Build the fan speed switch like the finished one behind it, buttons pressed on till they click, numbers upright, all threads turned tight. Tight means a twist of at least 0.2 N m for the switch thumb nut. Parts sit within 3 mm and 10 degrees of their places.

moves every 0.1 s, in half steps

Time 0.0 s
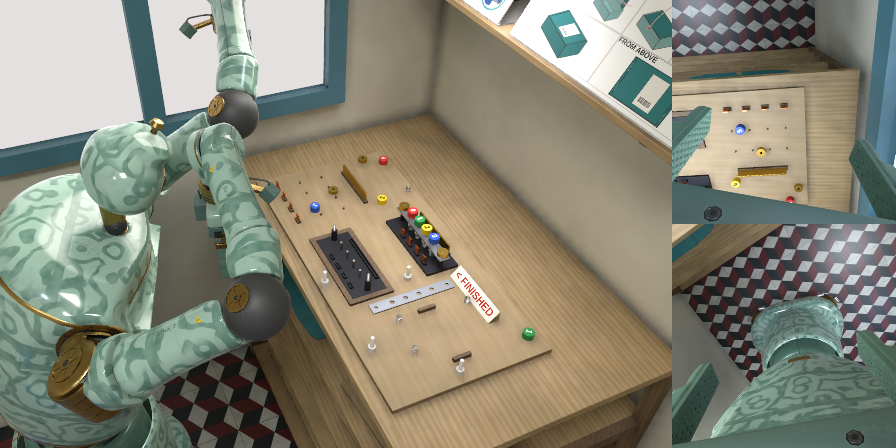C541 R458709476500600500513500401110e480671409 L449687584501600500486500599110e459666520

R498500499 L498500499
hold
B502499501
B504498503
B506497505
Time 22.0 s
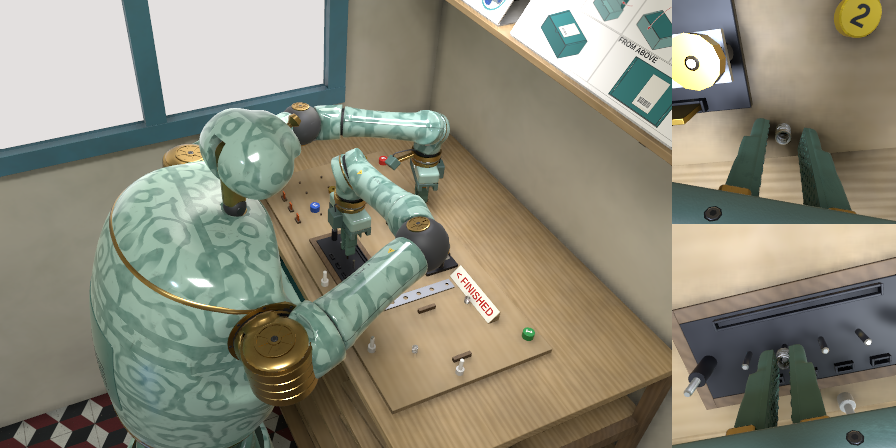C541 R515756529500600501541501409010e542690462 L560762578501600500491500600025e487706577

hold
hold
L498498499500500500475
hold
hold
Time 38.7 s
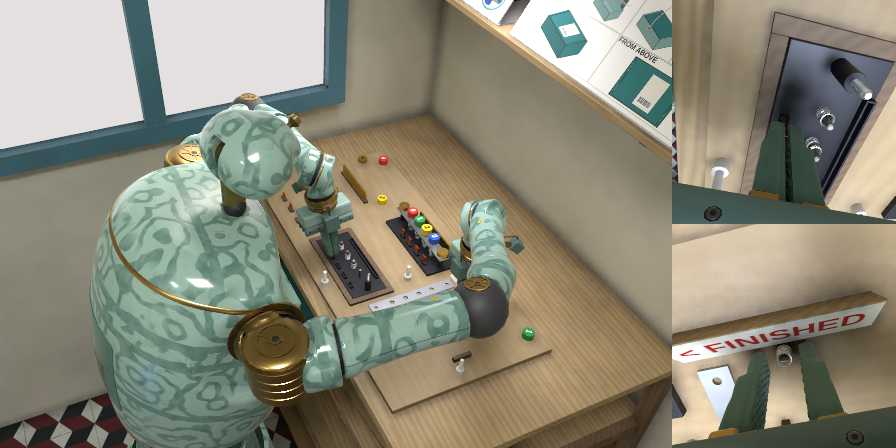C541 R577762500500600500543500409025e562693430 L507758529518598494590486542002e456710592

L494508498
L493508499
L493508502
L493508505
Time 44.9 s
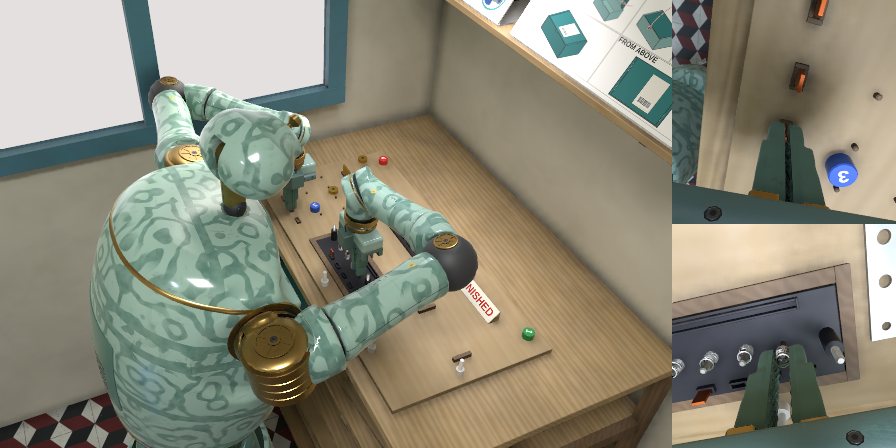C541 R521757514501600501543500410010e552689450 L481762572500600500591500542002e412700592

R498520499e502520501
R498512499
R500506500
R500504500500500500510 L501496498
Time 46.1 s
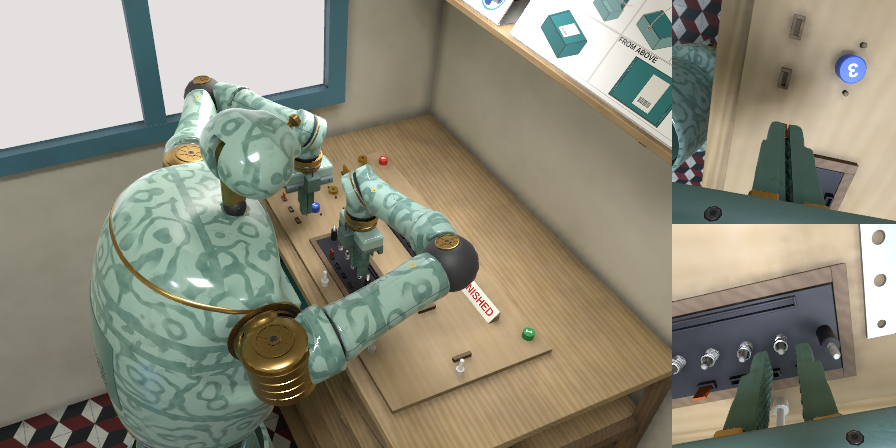C541 R521753513501600501542500409020e553687449 L492751553500600501591500542002e435701596

R507450441 L549490413497502500500
R511470408 L547494415
R513486394499500502500 L549498413
R513494394 L548502417500500500500
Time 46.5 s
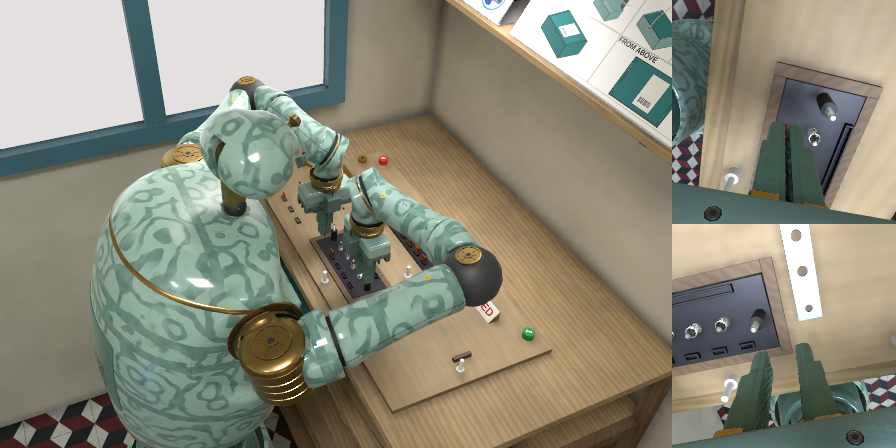C541 R523745496501600501543501410020e559681433 L503749534499600500591501542002e460699592

R513502394 L540512429
R512508398e520512407 L529522446
R510512410497502500500e513514415 L514528470
R508518424 L505526491
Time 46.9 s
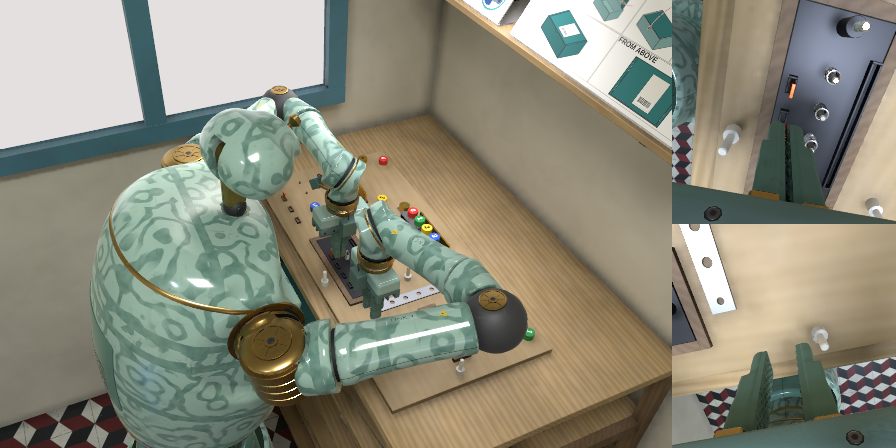C541 R526746474501600501542500409020e563682412 L510754522499600500591501542002e475701585

R504522449499500502500 L500516500
R502522473 L499504502
R500512487
hold
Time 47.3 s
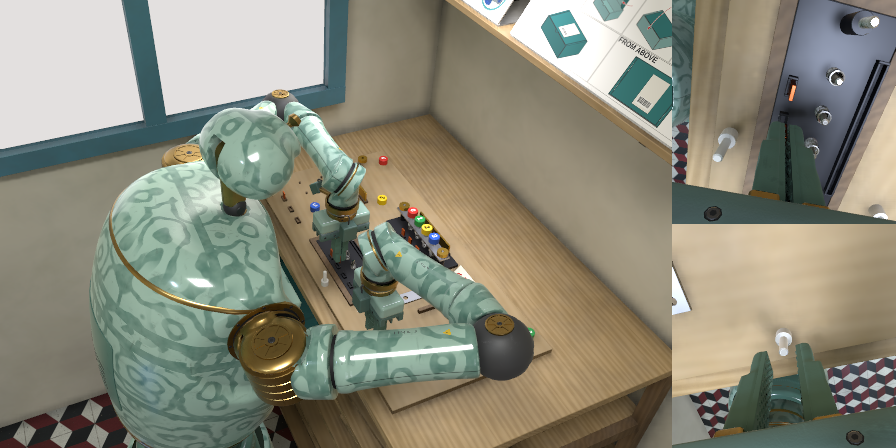C541 R527751467500600501542500409020e564685405 L510756522499600500591501541002e475703585

hold
R500500500
hold
hold
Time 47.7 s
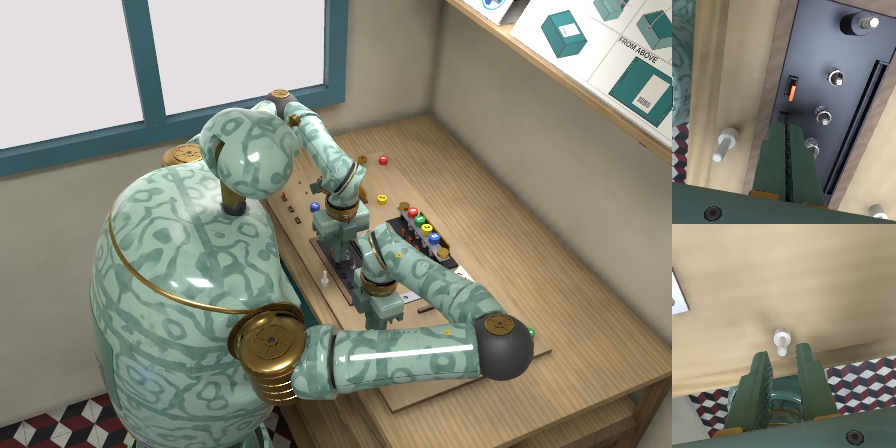C541 R527751467500600500542500409020e564685405 L510756523499600500591501541002e475703585

R497518500 L498508499496502486500
R496536502499500502500 L497514497492502475500
R495534503 L497512500491500477500
R497526500 L497508500493500481500
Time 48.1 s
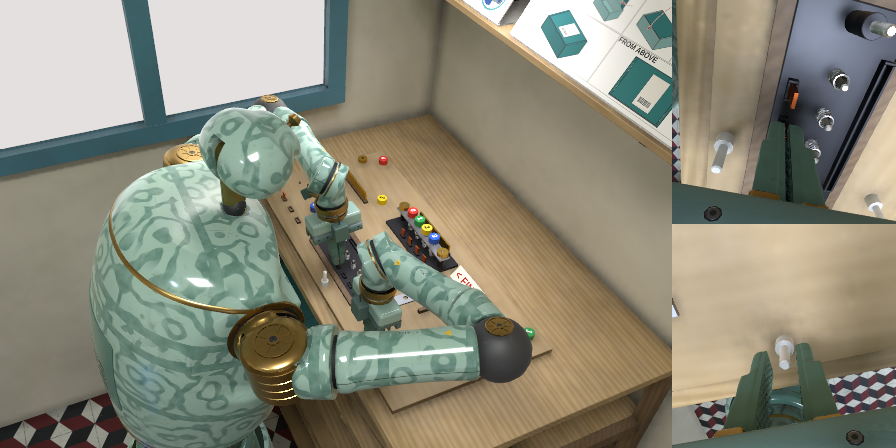C541 R527757467500600500542500409020e565688406 L510758522514599494591489541002e468708588

R500516500 L498506499496500489500
R500510500 L498506499
R500506500 L497508497
R500502500500500500480
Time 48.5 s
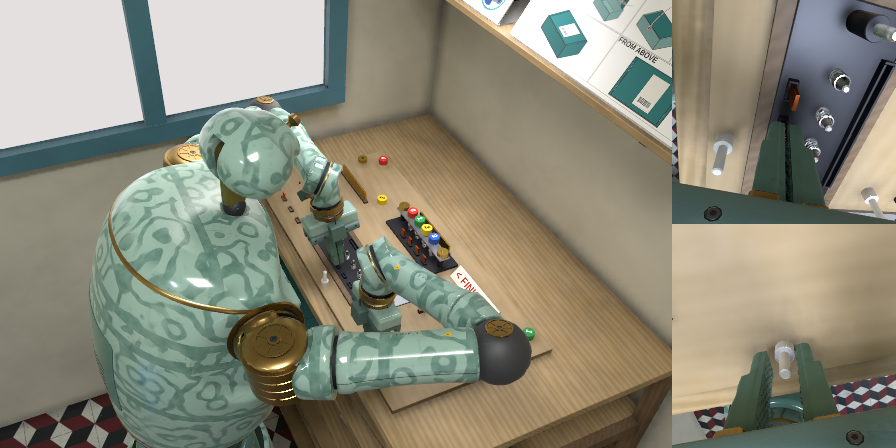C541 R527759467500600500542500409020e565690407 L510758522518598494590486541002e466710589

L494508498
L493508499
L492508501
L493508505
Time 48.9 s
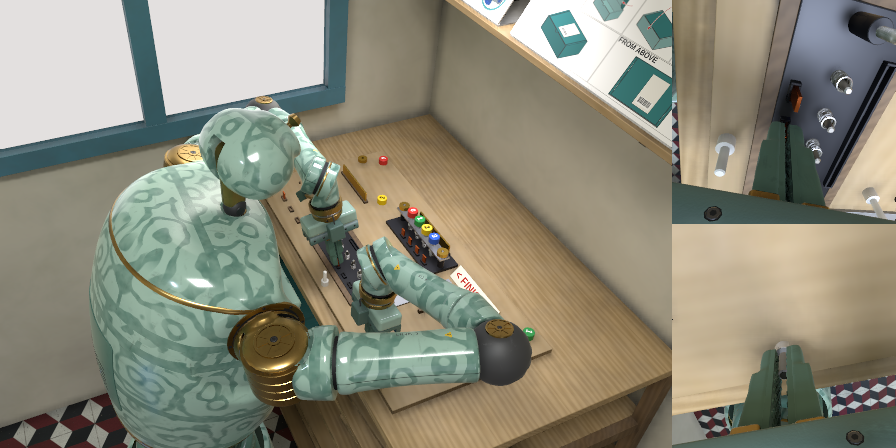C541 R527760467500600500542500409006e565690407 L509759523518598494590486541002e465710590

L496510505504500514500
L499506502508500522500
L500506500511500525500
L501504498511500522500
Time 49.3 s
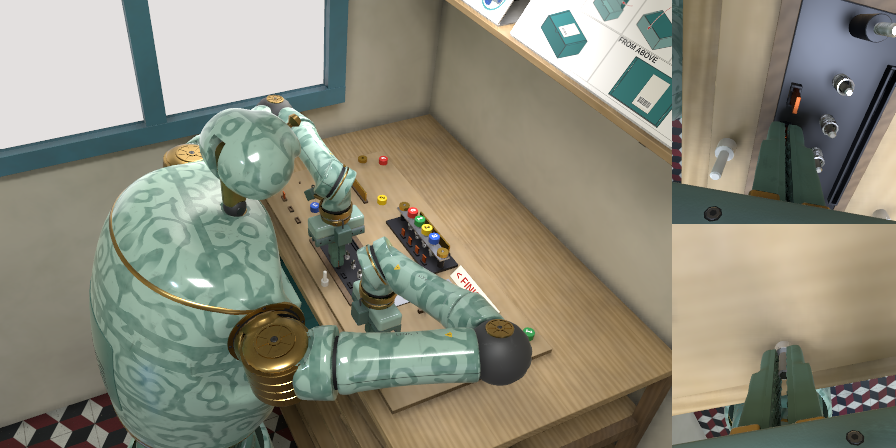C541 R527759467500600500542500409006e565690407 L509760523503600499591497541002e471708587

L501502498507500514500
R498500499
L500502500
hold
L500502500500500500511
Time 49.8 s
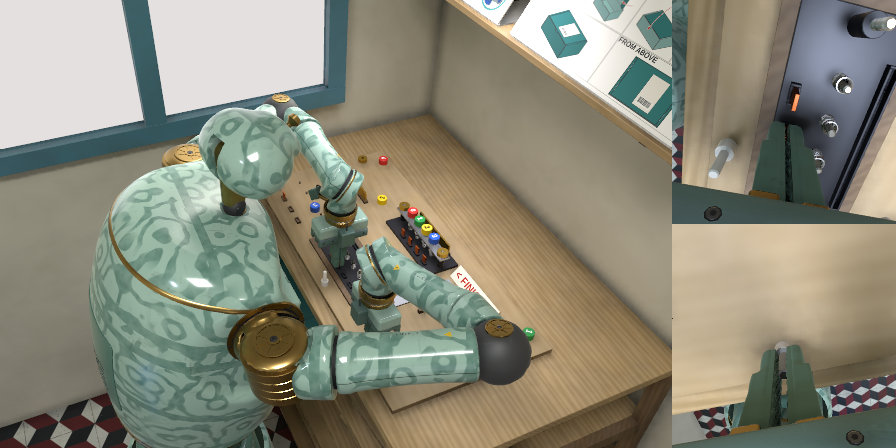C541 R527760467500600500542500409006e565690407 L509760523500600501591500541002e475706585

hold
hold
hold
R500496500
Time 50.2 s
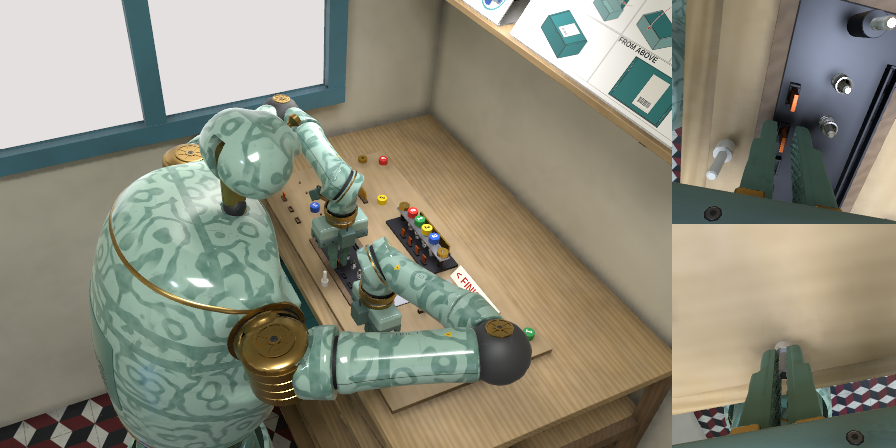C541 R527760467500600500542500409006e565690407 L510760523500600501591500541013e475706585

R498484506
R497472516 L500496500
R497466539 L500482500
R494464560 L497468503500500500503
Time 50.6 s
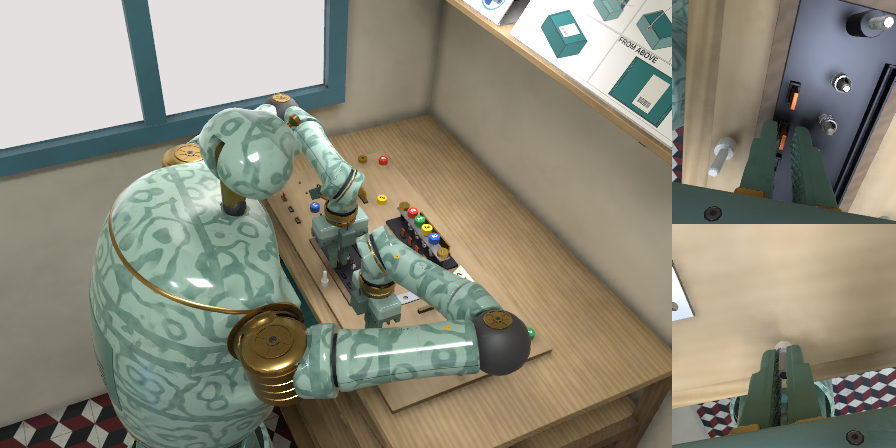C541 R526754472500600500542500409006e564687411 L510759522500600501591500541013e475705585

R492466576 L488460518
R490468590 L478456539
R489474595 L466466560
R489478595501500498500 L457478576
